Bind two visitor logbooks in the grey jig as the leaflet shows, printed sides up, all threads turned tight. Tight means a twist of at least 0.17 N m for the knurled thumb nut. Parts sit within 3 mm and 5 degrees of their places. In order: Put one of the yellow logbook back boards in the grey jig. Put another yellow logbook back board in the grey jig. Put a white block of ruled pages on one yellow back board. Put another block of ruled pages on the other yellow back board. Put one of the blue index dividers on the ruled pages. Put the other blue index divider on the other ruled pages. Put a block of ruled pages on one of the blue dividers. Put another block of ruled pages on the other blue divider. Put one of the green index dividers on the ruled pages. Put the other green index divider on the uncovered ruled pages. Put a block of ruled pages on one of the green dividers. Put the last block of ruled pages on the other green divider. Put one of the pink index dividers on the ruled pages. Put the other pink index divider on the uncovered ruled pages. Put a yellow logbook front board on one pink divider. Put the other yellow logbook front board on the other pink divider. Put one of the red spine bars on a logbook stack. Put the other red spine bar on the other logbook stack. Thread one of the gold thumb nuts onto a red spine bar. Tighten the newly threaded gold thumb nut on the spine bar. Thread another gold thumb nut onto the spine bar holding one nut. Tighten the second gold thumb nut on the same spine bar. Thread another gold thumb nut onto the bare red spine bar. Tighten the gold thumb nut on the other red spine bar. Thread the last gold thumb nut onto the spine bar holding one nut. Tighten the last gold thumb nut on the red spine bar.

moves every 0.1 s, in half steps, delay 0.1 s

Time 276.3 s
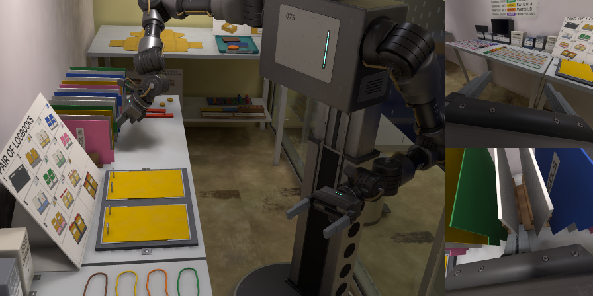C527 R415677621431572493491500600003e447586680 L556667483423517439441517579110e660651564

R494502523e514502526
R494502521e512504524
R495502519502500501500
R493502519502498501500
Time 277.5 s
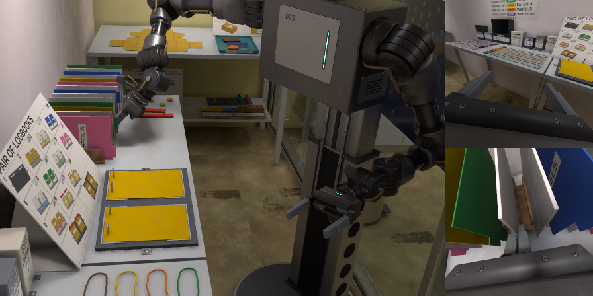C527 R413677629431572491487500599003e453585691 L556667483423517439441517579110e660651564

R493502519
R492502521502498501500
R492502521
R494502517e510502514
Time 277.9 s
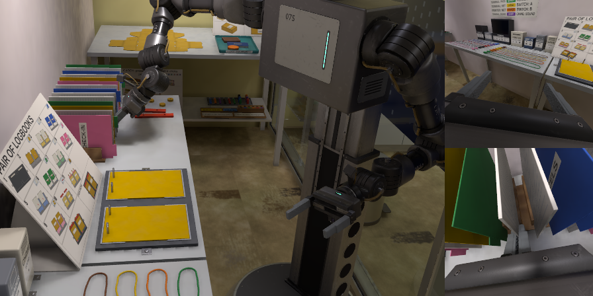C527 R412677631431572490486500599003e455585694 L556667483423517439441517579110e660651564

R495502513e507504509
hold
hold
hold
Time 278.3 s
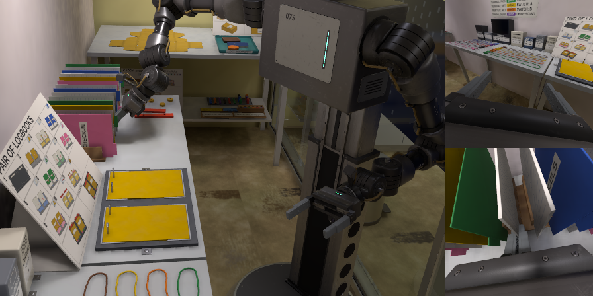C527 R412677632431572489485501599003e456586695 L556667483423517439441517579110e660651564

hold
hold
hold
R497504507
R496504505502500501518
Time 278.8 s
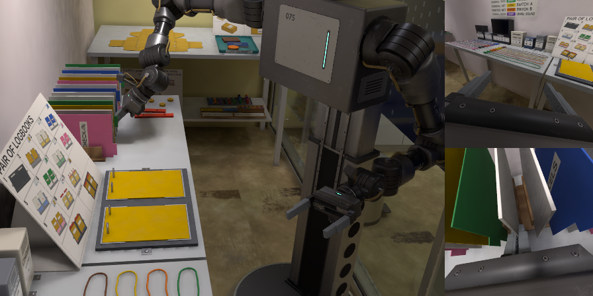C527 R412677632431572490486500599003e456586695 L556666483423517439441517579110e660651564

hold
hold
R500500500
R505494498
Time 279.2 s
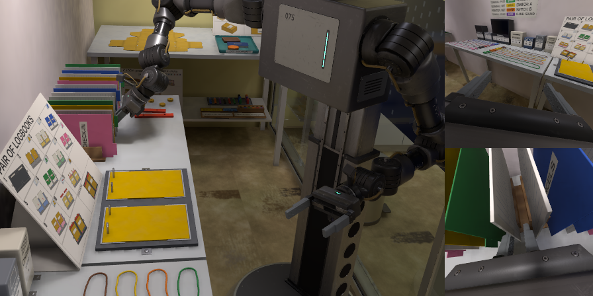C527 R411677633431572490486500599021e456586695 L555666484422517439442518579110e660651564

R524474498
R545452504 L503500499
R557442508
R555442506501500498500
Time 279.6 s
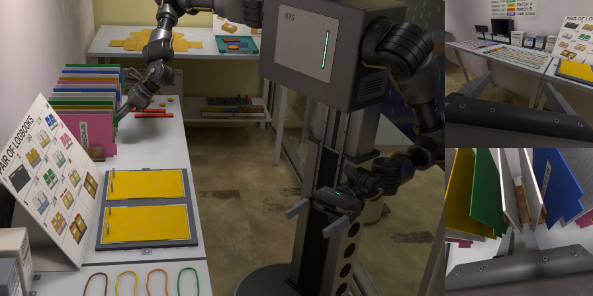C527 R421668633431572490485500599021e459583700 L556666483423517439442518579110e660651564

R546444485500498496500 L500500500
R533444468500494494500e453466442
R525442450503492491500e428452401
R519436437506490489500e425436380 Le498498499
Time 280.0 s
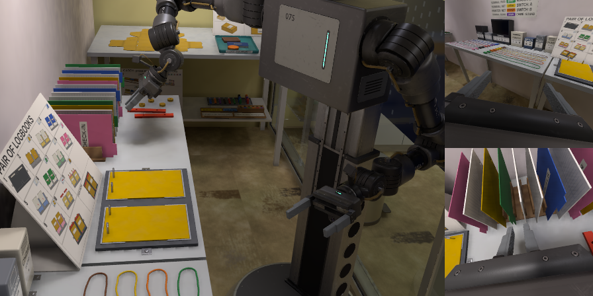C527 R428657627435575487481501598021e452577690 L556666483423517439441518579110e660651564

R519438420504490489500e430420361
R515450414505492491500e445404349
R512462404504492495503e461404340 L500498500
R511474397503492497500e476428346
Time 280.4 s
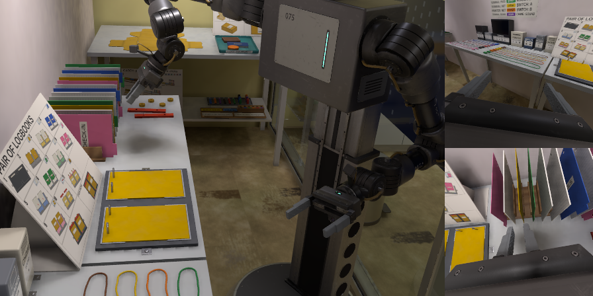C527 R432646609441579483473500596023e441559661 L556666483423517439441518579110e660651564

R508484392503492497500e489454364
R509488390501492496500e498472380
R509488390501492498500e503478394
R509488390501492498500e508484405
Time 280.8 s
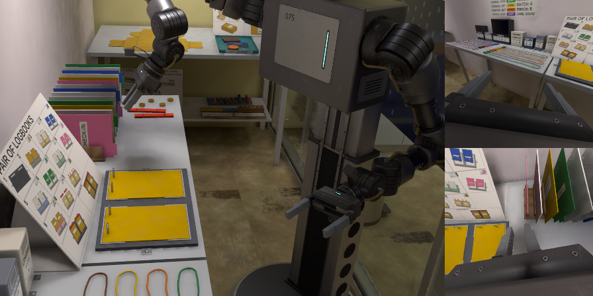C527 R434643586443580481468499595024e440551634 L556666483423517439441518579110e660651564

R510488388501492498504e511490412
R510488388499492497500e515490420
R509488390499492497505e517492425
R508488392501490498500e521494427
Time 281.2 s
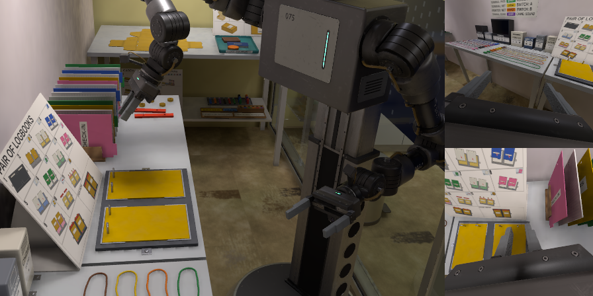C527 R436640559446581478462499592029e443549616 L556666483423517439441518579110e660651564

R510488393501490498500
R509488390499492497500
R507490413499494497500
R503494458
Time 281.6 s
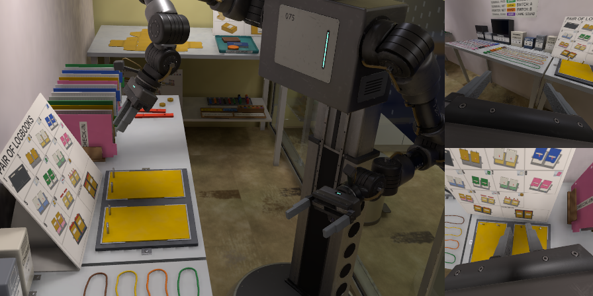C527 R438638539449583476457500590029e448549602 L556666483423517439441517579110e660651564

R501498492
hold
hold
hold
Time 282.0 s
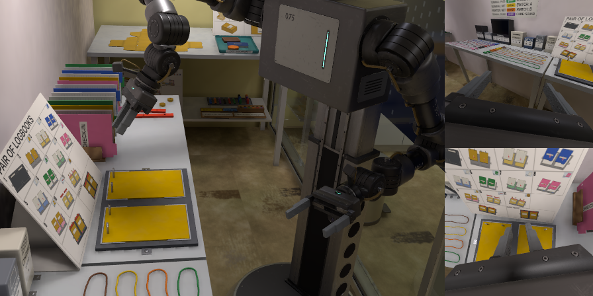C527 R438638540449582476457500590029e448549601 L556666484423517439442518579110e660651564

B500500499
B500500492
B500500478
R499500504 B500500462
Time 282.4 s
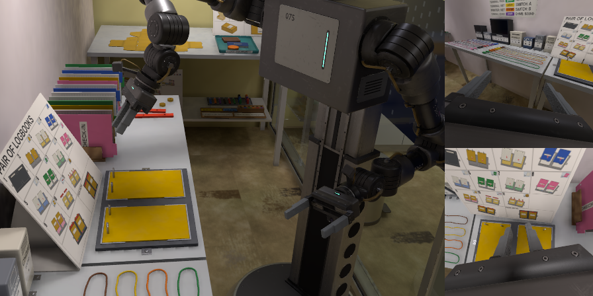C527 R436638543448582477460500591029e448549605 L553666484421517441444517581110e659651561

R498500506 L497498503 B500500449
R498500506 B500500440
L498500501 B500500433
B500500430
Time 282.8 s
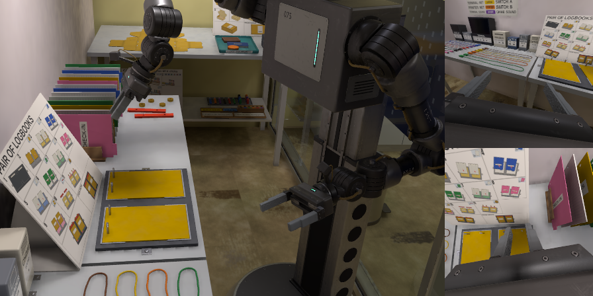C527 R429638571445582487476500597029e451549630 L533666492412517456459518590110e651651549

B500500432
R500500500 B500500437
B500500446
B500500458
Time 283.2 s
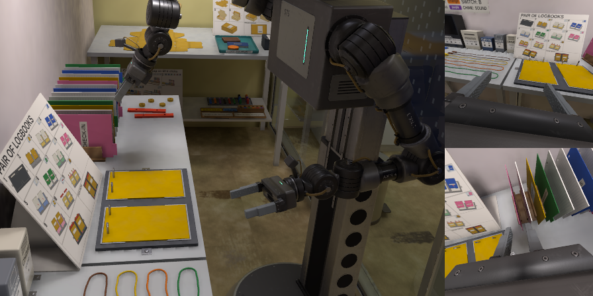C527 R427639602443582497495500600029e460550655 L513666504405517474477518596110e641652537

L502500498 B500500471
R502498496 B500500487
R501498494 L504500496
hold
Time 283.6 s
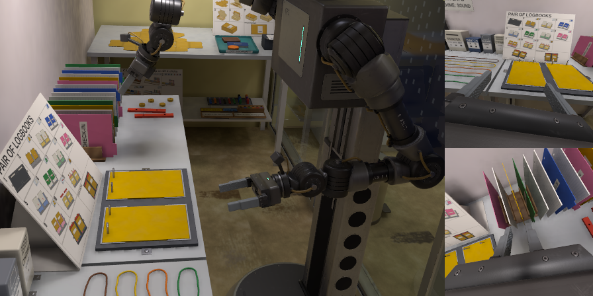C527 R427638610443582500501500600029e463549661 L509666508404517479482518597110e638651534

R500500498
hold
hold
L474498482487506493490
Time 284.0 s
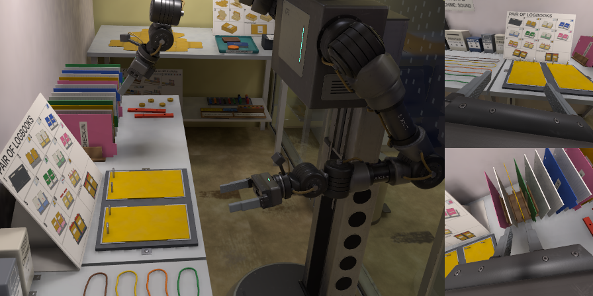C527 R427638610443582500501500600029e463549661 L509666507404517479482518597110e638651534

L448496465475512488479
L435494454469514487500
L435494454468514485483
L437494456468514485500
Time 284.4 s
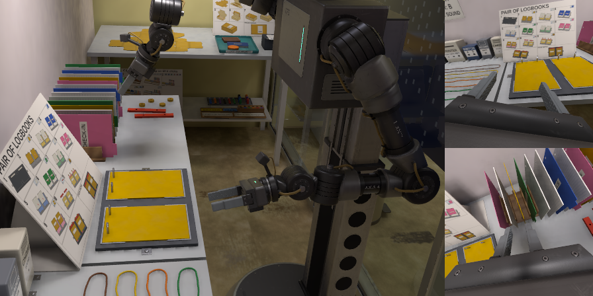C527 R427638609443582500501500600029e463549661 L497665499404522484494539592079e627658518

L440494458468514485490
L440494458468514485500
L440494458471514487489
L437494456469514487500
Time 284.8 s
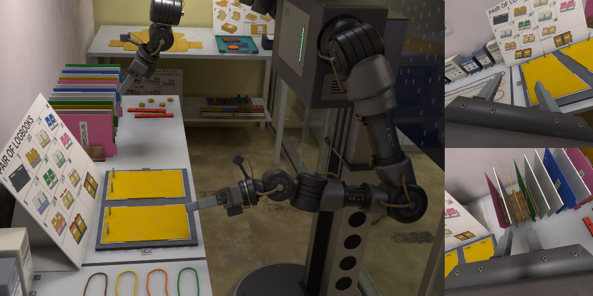C527 R427638610443582500501500600029e463549661 L484664490405529488508559581058e613659499

L437496456468514485490
L440496458468514485500
L440494458468514485489
L439494456468514485500
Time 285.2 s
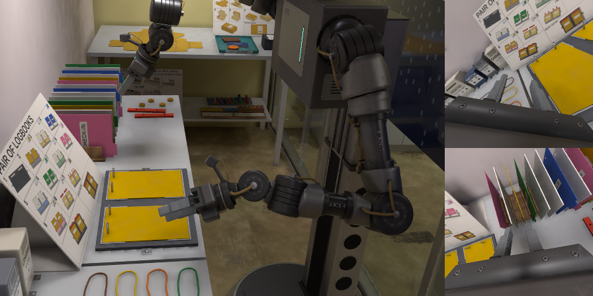C527 R427638610443582500501500600029e463549661 L468663479408537490524576561037e597656483

L439494456470514485490
L439494456470514485500
L439494454468514485490
L439494454468514485500
